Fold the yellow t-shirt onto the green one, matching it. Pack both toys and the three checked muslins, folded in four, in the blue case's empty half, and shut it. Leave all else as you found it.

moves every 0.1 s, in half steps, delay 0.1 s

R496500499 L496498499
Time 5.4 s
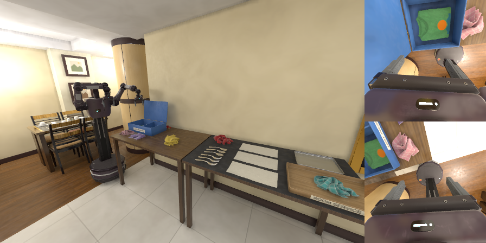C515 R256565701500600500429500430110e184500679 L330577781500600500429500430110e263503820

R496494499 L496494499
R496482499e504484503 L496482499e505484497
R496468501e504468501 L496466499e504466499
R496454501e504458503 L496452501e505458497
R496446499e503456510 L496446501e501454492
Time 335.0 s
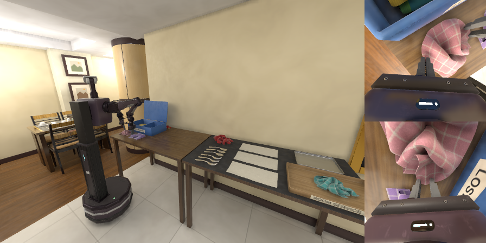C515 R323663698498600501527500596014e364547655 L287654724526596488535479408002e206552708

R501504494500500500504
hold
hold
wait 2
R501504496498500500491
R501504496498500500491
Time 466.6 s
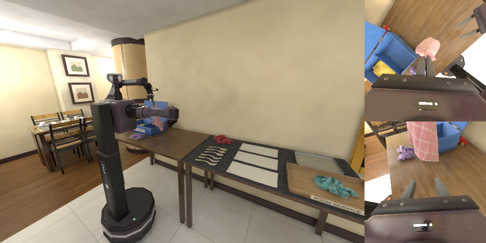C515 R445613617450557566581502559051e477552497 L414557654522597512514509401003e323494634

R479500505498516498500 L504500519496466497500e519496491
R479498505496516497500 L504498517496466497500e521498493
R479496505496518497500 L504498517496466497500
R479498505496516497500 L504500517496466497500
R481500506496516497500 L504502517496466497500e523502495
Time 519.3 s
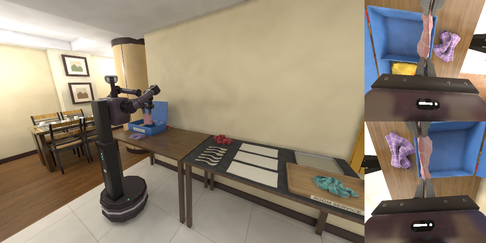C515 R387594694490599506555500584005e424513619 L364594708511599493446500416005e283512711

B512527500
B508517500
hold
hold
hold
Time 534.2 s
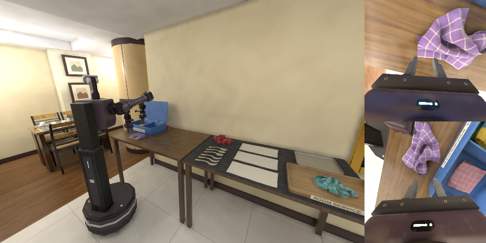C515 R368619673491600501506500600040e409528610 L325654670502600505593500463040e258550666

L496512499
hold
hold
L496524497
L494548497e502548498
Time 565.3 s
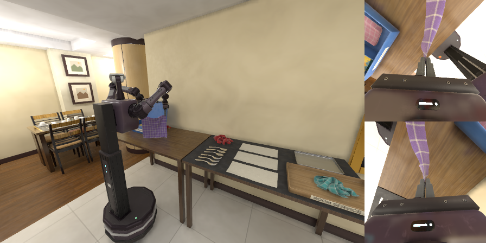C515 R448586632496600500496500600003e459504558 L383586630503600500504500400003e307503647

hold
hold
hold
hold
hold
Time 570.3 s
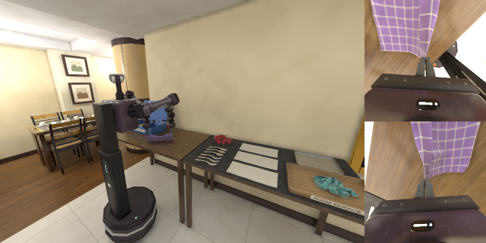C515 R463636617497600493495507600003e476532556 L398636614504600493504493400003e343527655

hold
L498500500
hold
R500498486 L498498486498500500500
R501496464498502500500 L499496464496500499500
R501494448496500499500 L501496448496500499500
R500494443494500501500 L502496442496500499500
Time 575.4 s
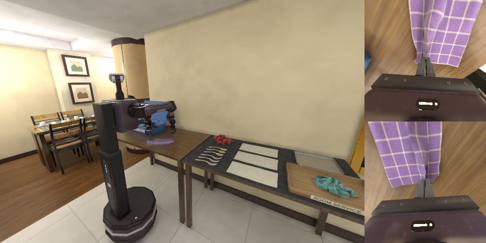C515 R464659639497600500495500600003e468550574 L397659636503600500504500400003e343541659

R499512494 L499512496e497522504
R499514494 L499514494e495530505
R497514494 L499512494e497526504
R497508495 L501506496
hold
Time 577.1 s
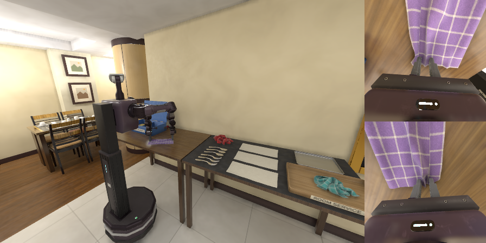C515 R464662638497600500495500600026e467552575 L397662636503600500504500400026e342547660

R499498510500502500508 L497500510500500500508
R497498510 L497500508
R499498510500500500508 L499498508500500498507
R499498508 L499498510
R497498508500500500497 L497498510e492514503
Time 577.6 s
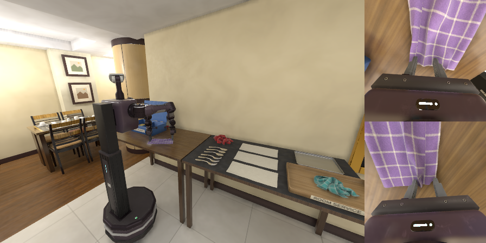C515 R464662642496600500496500600043e465553578 L397663639504600500504500400042e340547661

R497498506 L497500506e489516505
L498500502e496516501
R500500500500500498509 Le500508500
hold
hold
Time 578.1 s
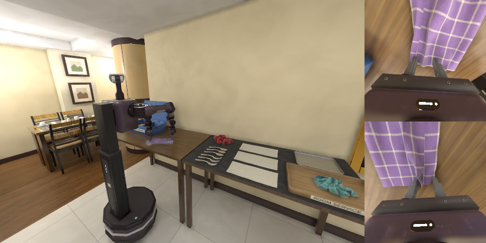C515 R463663643497600499496500600040e464554579 L397663640504600500504500400042e338549661

R498498498
hold
hold
R498478500 L498478502
R496460497502502502504 L499460504500502500504
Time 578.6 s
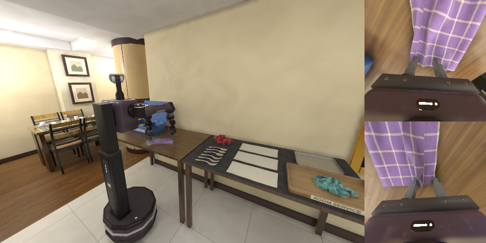C515 R463661643497600499496500600042e464553578 L397661640504600500504500400042e337548661

R489456480502514502500 L509456509500514498500
R477462459500528502505e529476466 L518462515500528498508
R474464452499532504500 L522464519500532498500
R476468452499530504500 L520468519501532496500
R484480472500520502500 L513480512500520498500
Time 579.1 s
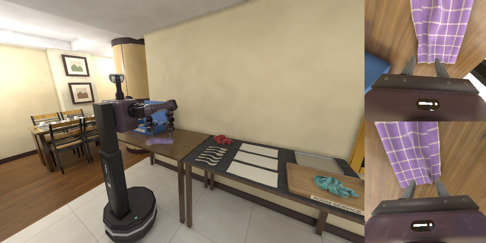C515 R458650634494600502519500598051e473546567 L402650645506600499481500402050e336541661

R493492491
hold
hold
hold
hold
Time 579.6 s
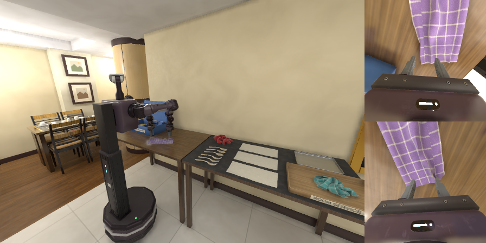C515 R458650633494600501522500598051e473546566 L402650645506600499478500402050e337541661

hold
R491500489500510502500 L505500505500510498500
R485502480500520502500 L513502512498520498500
R481502475500524500500 L515502512498524498500
R481500475502524500500 L515500510500526498500
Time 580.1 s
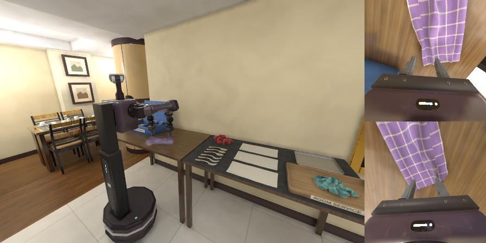C515 R455650630494600502534500594051e475547563 L405650647507600497466499406050e338541661

R481502473502524502500 L515500512500524498500
R481502475500524502500 L515502510500524498500
R481502479500524502500 L515502508500524500500
R480502483500524500500 L517502508500524500500e528498490
R482502483500524500500 L518502504500524498500e526496489
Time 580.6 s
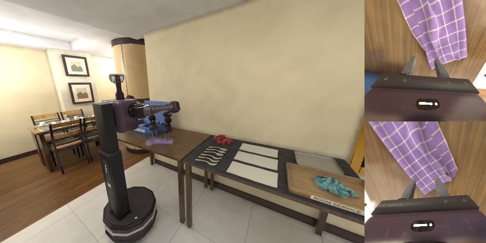C515 R450651624493600504555500584051e478550558 L410651650507600495445500417050e343540659

R480502483502524502500 L518500504500524498500
R478502483502524502500 L518500504498524498500
R480500483500524500500e505502497 L518502504498524498500
R480500485500524500500 L516502502500524498500e521514493
R479502489502524500500 L516502500500524500500e519520494
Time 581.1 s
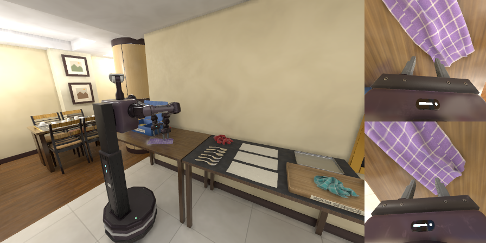C515 R445652620494600507573500568051e479551555 L415652652507600493427500432050e347540657

R477504491502524502500 L517502496498524500500
R479502491500524502500 L517502496498522498500
R479500491500524500500 L516502498500522498500
R479502491502524500500 L516502498500524498500
R479502493502524500500 L517500494500524500500
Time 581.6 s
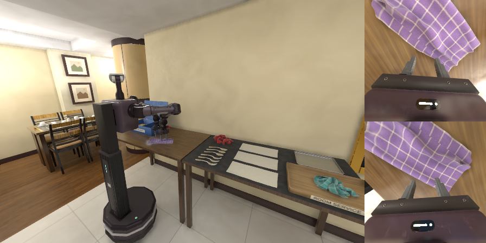C515 R440653617495599510587500549051e480554554 L420653651506599491413500450050e353542654

R482500496500524500500 L515502490498524500500
R482502496500522500500 L515502492498524498500e517518492
R480502497502522500500 L513502492500524498500e520518489
R480502497502524500500 L513502492500524500500
R480502495500524500500 L515500490498524500500
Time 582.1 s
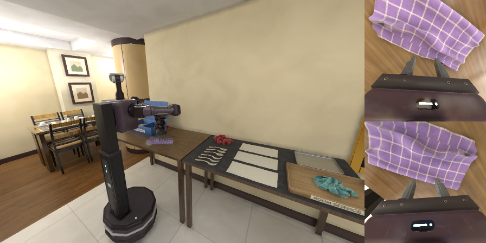C515 R435654617497599512596500528051e479556555 L425654649503599488404500472050e358544651

R482500500502524500500 L514500490498524500500
R484502502502524500500 L510502487500524500500e520514487
R486502502500524500500e494502515 L510502487500524498500e516520488
R486502502500524500500 L512502487498524498500
R485502504502524500500 L510500487498524500500
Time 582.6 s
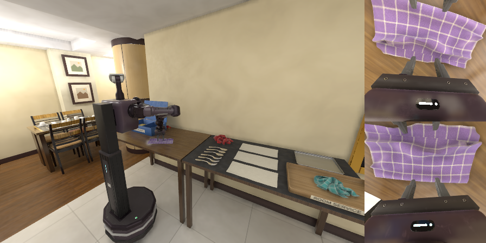C515 R431654617499599513600500505051e478558558 L429655646501599487400500496050e363546647

R486502502502522500500 L508502487500522500500
R490500499500514500500 L505500491500512500500
L501498496500504500500
hold
hold
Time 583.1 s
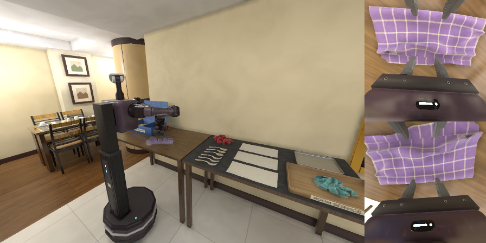C515 R429655617501599513600500494051e477559559 L431655644499599486400500506050e366546645

hold
hold
R498498502 L496498499
hold
L496498499
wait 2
R495498479 L493500475
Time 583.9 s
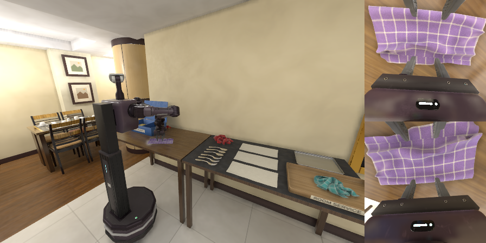C515 R429655618501599513600500494051e477559559 L431655644499599486400500506050e366546645

R494498459 L492504453
R493500451 L492504442
R494500455 L493506447
R495502475 L495514475
R496504497 L496520501
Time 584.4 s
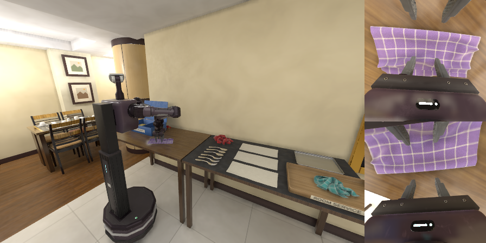C515 R428655607501599514600500494051e479560553 L430657632499599487400500506050e366547645

R499506510 L498518516
R498504514 L498512518
R498502512 L498508514
R498502512 L498508514
R498504514 L498506516
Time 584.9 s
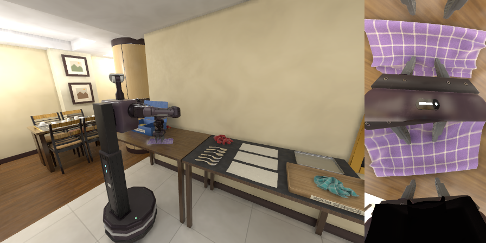C515 R429657611501599514600500494051e478561555 L430661637499599486400500506050e366550645

R498506518e494498517 L499502520
R499506520 L499500520
R499504520 L498500518e500518502
R498504518 L498500518
R498506514 L498500518
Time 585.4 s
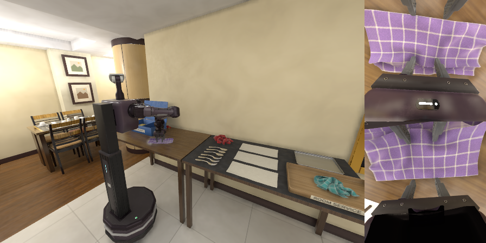C515 R429658616501599513600500494051e477561559 L430662642499599486400500506050e366553645

R498506514 L498498516
R498506514 L498498516
hold
L498500502
hold
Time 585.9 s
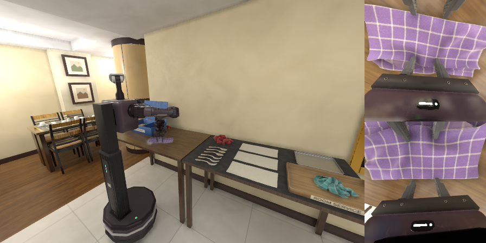C515 R429660619500599513600500494051e476562561 L430662645499599486400500506050e366553645

hold
R498486500 L496476499
R500474498500498498494 L496458499500498500493
R505474491500486498500 L490462503500486500495
R513480482498474500490 L484476502502474500490
R517482476498468500500 L479482503502468500500
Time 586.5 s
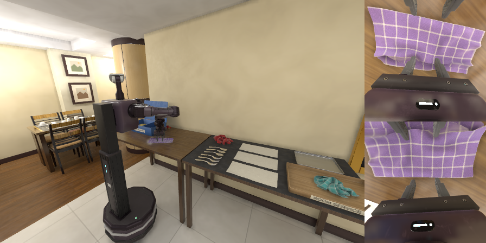C515 R430656618500599513600500501041e477559558 L429655646500599487400500499050e362549648

R517484476498466500500 L479484503502466500500
R517490482498466500500 L477490503502466500500
R519496491498468500500e506486487 L474496500502468500500
R519500493498468500500e503486492 L474500500502468500500
R519500493498468500500 L474502498500468500500
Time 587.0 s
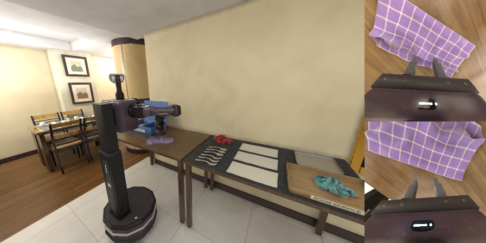C515 R436653613496599511594500533041e480555552 L424653647504599490405500467040e353549654

R521500495498468500500 L472502496500468500500
R522500499500468498500 L473500494502468500500
R523502497498468498500 L471500492502468502500
R522500499498468498500 L471500490502468502500
R522500503498468500500 L471502488502468500500
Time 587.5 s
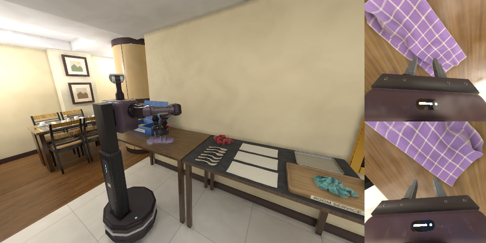C515 R442654612494600508580500561041e481553549 L416653646506600492420500439040e345551659

R523500507498468498500 L470502486500468500500
R523500507500468498500 L470500486500468502500
R523500507500468498500e497488510 L472500484502468502500
R523500511498468498500 L473500478502468502500
R520500515498468498500 L473502474500468502500
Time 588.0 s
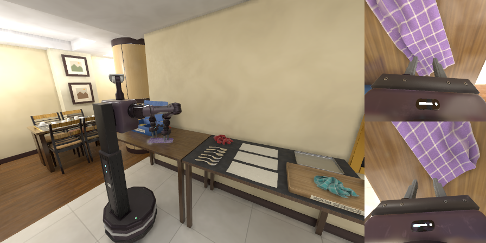C515 R449654614493600505557500582041e480551551 L409654642507600496443500418040e339554661

R520502515500468498500 L473502476500468502500
R520500517500468498500 L475500476502468500500
R520500519500468498500 L476500470502468502500
R515500522500468498500 L476500466500468502500e498508500
R515500524500468498500 L478500467500468502500e500504500
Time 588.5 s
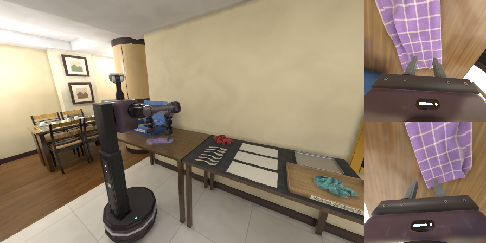C515 R456655619494600502528500596041e478549556 L402655635506600498472500404040e335557662

R513500522500470498500 L480502471500470502500
R508500513500482498500 L489500480500482500500
L497498494500494500500
hold
L498500498
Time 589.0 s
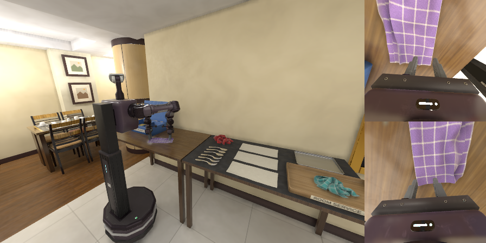C515 R458655623495600501511500599041e477549560 L399655630505600499489500401040e335558662

hold
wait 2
R498498498
L500500498
hold
hold
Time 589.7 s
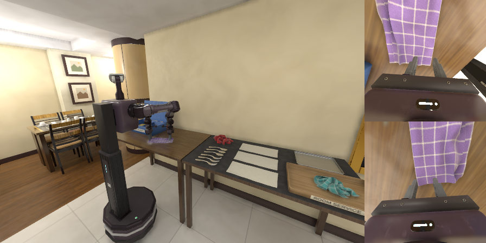C515 R458655623495600501511500599041e477549560 L399655629505600499489500401040e336558662

hold
R496522501 L494522503
R494544503 L491544507
R494540501 L493540505
R496522499e494508515 L496522501
R498508498 L498508498
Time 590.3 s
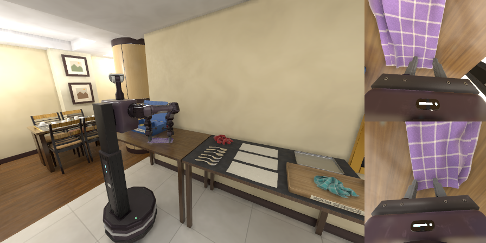C515 R457663624495600501511500599041e476552562 L399663631505600499489500401040e335562661

R498500498500500500497 L496502497
R498502498498500500490
R498502498498500500490
R498500498500500500490
hold
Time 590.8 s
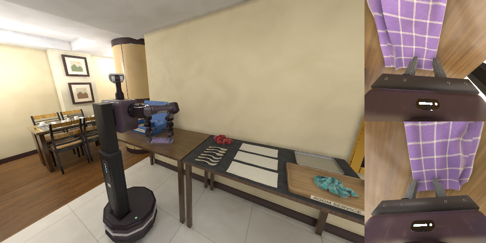C515 R457663624495600500511500599038e475552563 L399663631505600500489500401040e335562661

R498502498500500500509
hold
hold
hold
hold
hold
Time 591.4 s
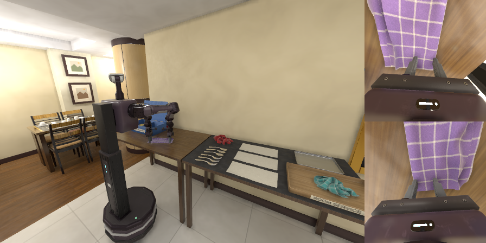C515 R457663624495600501511500599040e475552563 L399663631505600500489500401040e335562661

hold
R499500496500500500493 L498502498500500500494
hold
R498502498
R498502498500500500504
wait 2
